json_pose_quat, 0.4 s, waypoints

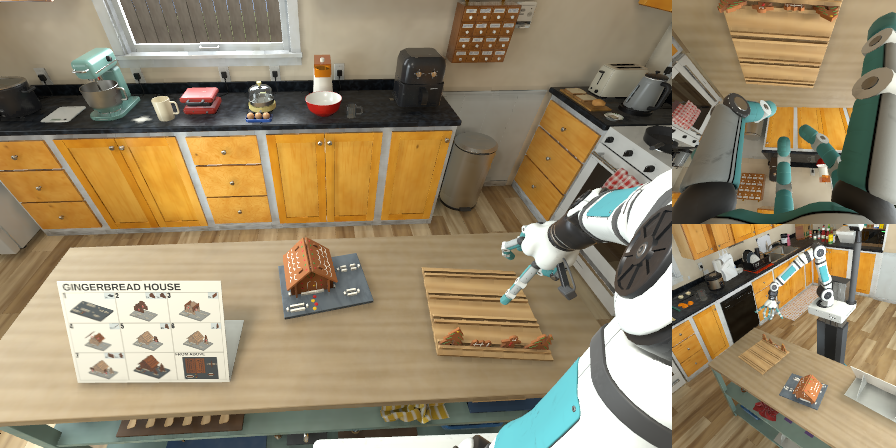R 497 -268 1230, 42 -7 -91, 76 57 31, 41, tips 0 -29 147, 111 -36 131, 17 23 146, -17 23 147, -108 -35 133. Base. Camera 24 184 1795, 73 -2 -68, -3 -100 0
{"arm": {"position": [0.497, -0.268, 1.230], "rotation": [0.207, 0.459, 0.862, 0.067], "gripper": 0.041, "thumb": [0.000, -0.029, 0.147], "index": [0.111, -0.036, 0.131], "middle": [0.017, 0.023, 0.146], "ring": [-0.017, 0.023, 0.147], "little": [-0.108, -0.035, 0.133]}, "base": [0.000, 0.000, 0.000]}

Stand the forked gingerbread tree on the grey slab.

{"arm": {"position": [0.474, -0.367, 1.170], "rotation": [0.049, 0.599, 0.787, 0.140], "thumb": [0.000, -0.029, 0.146], "index": [0.114, -0.037, 0.128], "middle": [0.017, 0.023, 0.147], "little": [-0.113, -0.036, 0.130]}}
